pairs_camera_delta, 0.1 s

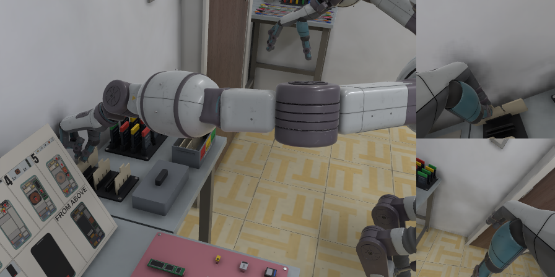R 280 -304 1442, -4 85 53, -83 -32 45, 119, tips 21 -14 152, 30 130 154, 6 130 155. L -351 43 1137, -21 80 56, 97 25 -1, 0, tips 21 -45 154, 25 -63 154, 9 -53 89. Base. Camera 738, 4 -85 -53

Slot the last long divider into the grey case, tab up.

R: position x=+0 y=+0 z=+0 | L: position x=+0 y=+0 z=+0 thumb thumb_x=+1 thumb_y=-12 thumb_z=-4 index index_x=+1 index_y=+5 index_z=-2 middle middle_x=+0 middle_y=+0 middle_z=-4 | base forward=+0 left=+0 turn_left=+0.0
